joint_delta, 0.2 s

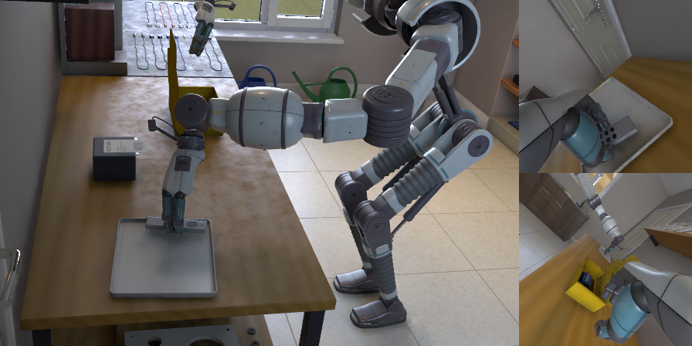R joints 118 77 -91 106 131 -46 -77, 693 -319 924, 31 22 -92, 12 95 27, 46, tips 21 25 153, 30 91 155, 6 91 155. L joints 106 53 -79 74 44 -89 98, 864 563 804, 0 0 -100, -25 -97 0, 33, tips 21 -30 153, 30 -83 155, 6 -84 154. Torso joints 354. Base. Camera 1028 1817 1633, -24 -85 -48, -97 22 9

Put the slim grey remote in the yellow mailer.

R500499500499499500501501t500500500i500500500m500500500 L524502500511509475492485t501484496i500510498m500506498 B500500500
